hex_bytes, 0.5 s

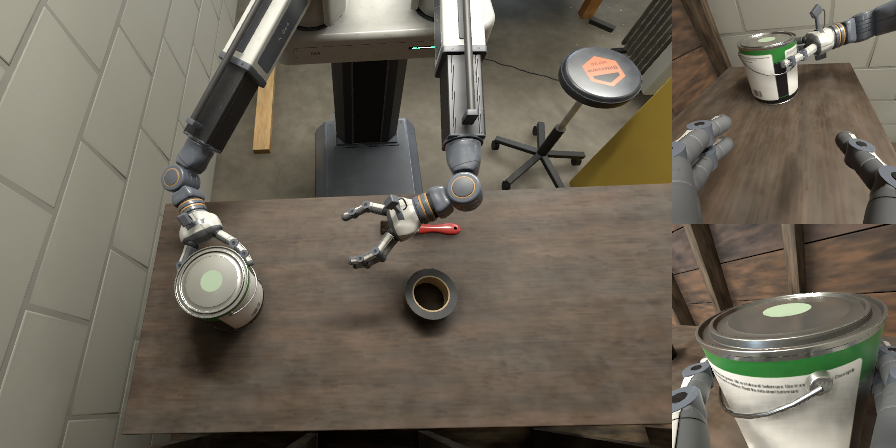R -289 773 247, 44 13 -89, -90 8 -43, 126, tips 0 -70 147, 12 84 142, -12 84 141. L 1 747 314, -89 40 -21, -16 15 98, 98, tips 0 58 146, 12 -57 146, -12 -57 147. Camera 885, -4 91 42, 100 5 0

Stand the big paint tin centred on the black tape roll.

8036448D980080080008B8008008008008008008008008008A2719C67970AA06E438A800800800800800800800800800
